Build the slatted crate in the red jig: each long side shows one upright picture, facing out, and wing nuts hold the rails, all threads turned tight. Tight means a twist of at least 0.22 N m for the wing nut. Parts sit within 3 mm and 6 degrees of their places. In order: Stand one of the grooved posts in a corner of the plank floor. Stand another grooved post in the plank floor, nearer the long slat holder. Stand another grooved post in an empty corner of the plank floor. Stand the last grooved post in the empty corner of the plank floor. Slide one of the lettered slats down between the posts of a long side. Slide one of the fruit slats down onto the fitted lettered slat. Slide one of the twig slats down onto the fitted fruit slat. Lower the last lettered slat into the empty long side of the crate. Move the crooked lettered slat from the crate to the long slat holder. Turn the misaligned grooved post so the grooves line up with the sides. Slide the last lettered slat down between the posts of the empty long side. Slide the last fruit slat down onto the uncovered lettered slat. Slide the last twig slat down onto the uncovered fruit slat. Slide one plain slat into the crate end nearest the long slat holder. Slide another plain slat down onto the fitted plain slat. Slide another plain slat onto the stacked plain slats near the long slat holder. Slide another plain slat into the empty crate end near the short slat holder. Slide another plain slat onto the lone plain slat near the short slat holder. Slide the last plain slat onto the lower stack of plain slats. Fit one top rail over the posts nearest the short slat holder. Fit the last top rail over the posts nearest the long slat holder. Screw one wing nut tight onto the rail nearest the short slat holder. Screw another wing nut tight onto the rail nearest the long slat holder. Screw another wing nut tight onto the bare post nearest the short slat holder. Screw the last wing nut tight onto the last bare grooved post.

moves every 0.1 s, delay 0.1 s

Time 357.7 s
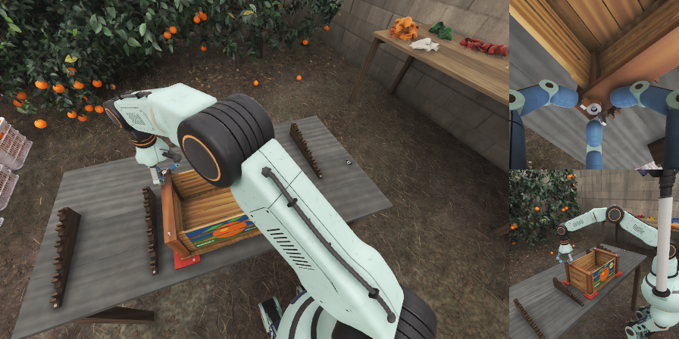C552 R427636350500600499437499422037t500473632i523513632m477513633e494549301 E482552

R500500500500445500500
R500500500501445500500
R500500500501445500500
R500500500500445500500
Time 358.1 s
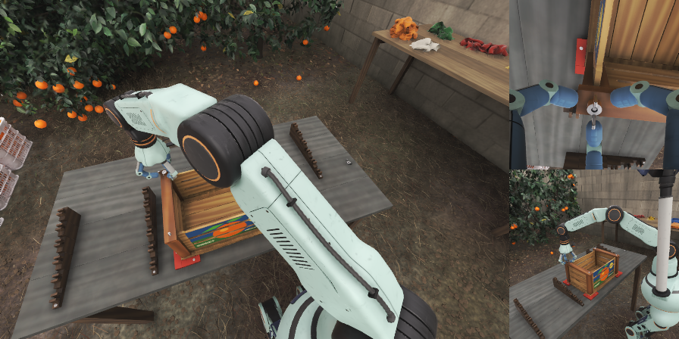C552 R427636350500600499505499400037t500473632i523513632m477513633e494549300 E482552

R500500500500449500500
R500500500500468500500
hold
R500500500500498500500
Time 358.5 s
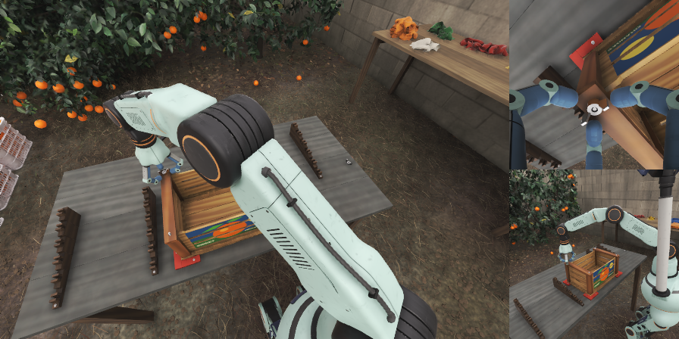C552 R427636350500600499567499425037t500473632i523513632m477513633e494549300 E482552

hold
hold
R500500500500505500500t500504500i496498500m504498500
R500500500500508500500
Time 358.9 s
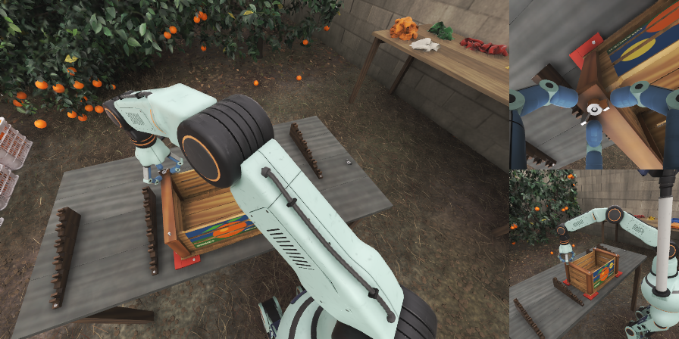C552 R427636350500600499567499426037t500473632i523513632m477513633e494549300 E482552

R500500500500509500500i496498500m504497500
R501500500500508500500t500503500i496498500m504497500
R500500500500505500500i496498500m504497500
R500500500t500503500i496497500m505498500
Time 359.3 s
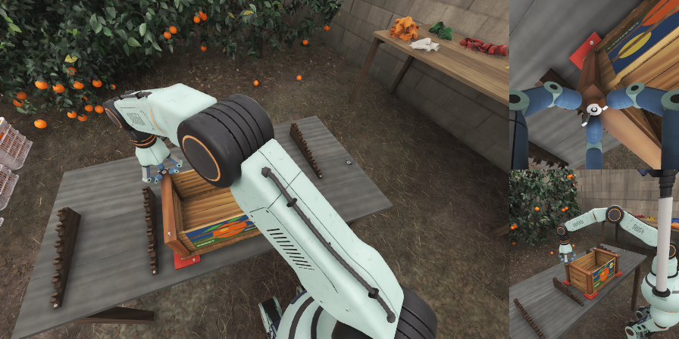C552 R427636350500600499559499419029t500477632i520511632m481510633e494549300 E482552

Rt500503501i501500500m505498500
R500500500500504500500t500504501i501500500m505498500
R499500500500523500500t500504501m504497500
R499500500500543500500t500504500m504497500
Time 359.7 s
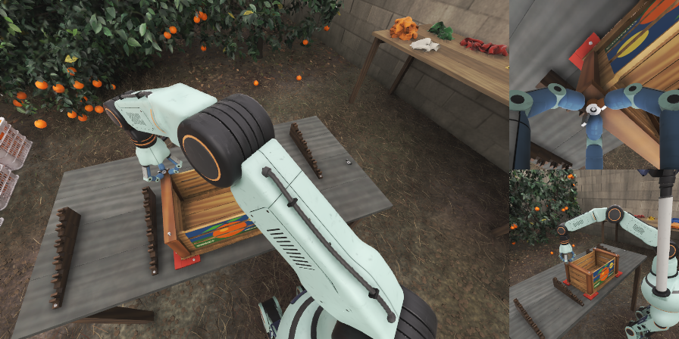C552 R427636350500600499552499414021t500482633i519511633m487508633e494549300 E482552

R500500500500553500500t500505500m500499500
R500500501500556500500t500505499
R500501501500556500500t500503497i495497497m505494496
R500501501500555500500t500510491i485491489m515488487
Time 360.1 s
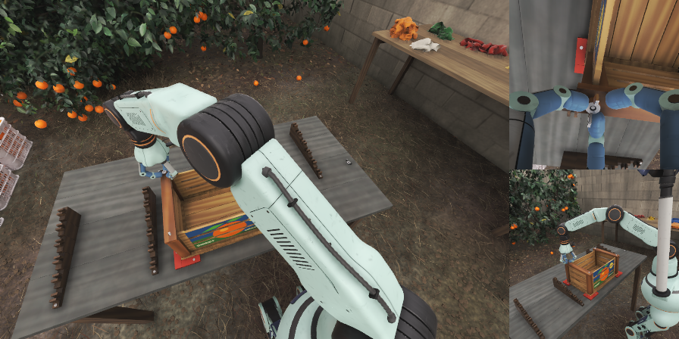C552 R427636350500600500476500403018t500486634i519511633m489510634e494548300 E482552

R501500501500556500500t500516487i477487481m522483478
R501500501500555500500t500518485i479488481m522482475
R502499500500556500500t500518486i481489484m521481476
R501499500499556500500
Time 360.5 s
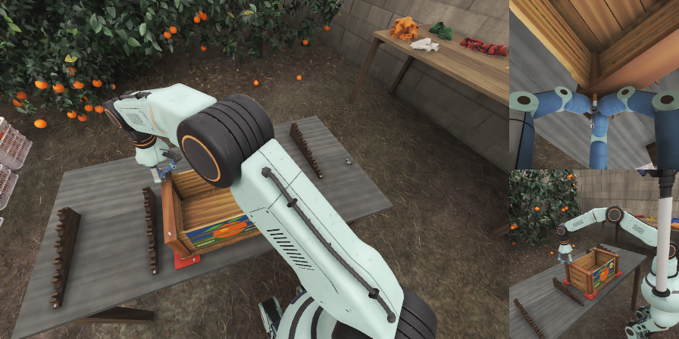C552 R427636350500600500418500443010t500487631i512507628m494510631e494548300 E482552

R501499500499556501500t500518486
R501500499500556501500m519480476
R501500499500555500500
R500500499499552500500t500519485i478491483m515478478
